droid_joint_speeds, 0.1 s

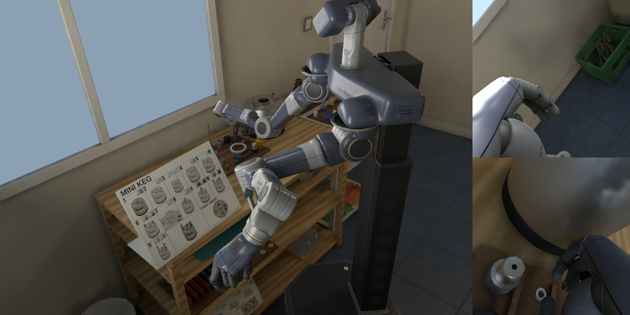R joints 33 49 23 40 -54 -95 102, 375 -616 28, 0 0 -100, -86 -50 0, 13, tips 17 28 106, 17 67 107, 6 43 74, -10 40 66, -22 39 60. L joints 3 73 69 97 -38 -99 -65, 445 502 258, 0 0 -100, -95 -33 0, 45, tips 15 -17 124, 24 -76 126, 7 -77 125, -10 -40 66, -21 -39 60. Torso joints 602. Base. Camera 406 1125 979, 1 -85 -52, -100 4 -8

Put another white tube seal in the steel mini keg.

[0.07, 0.08, 0.03, -0.35, -0.01, 0.07, 0.33, 0.87, 0.000, 0.000, 0.000, 0.000, 0.000, 0.000, 0.000, 0.000, 0.000, 0.000, 0.000, 0.000, 0.000, 0.000, 0.000, 0.00, 0.00, 0.00, 0.00, 0.00, 0.00, 0.00, 0.54, 0.000, 0.000, 0.000, 0.000, 0.000, 0.000, 0.000, 0.000, 0.000, 0.000, 0.000, 0.000, 0.000, 0.000, 0.000, 0.000, 0.000, 0.000, 0.00]
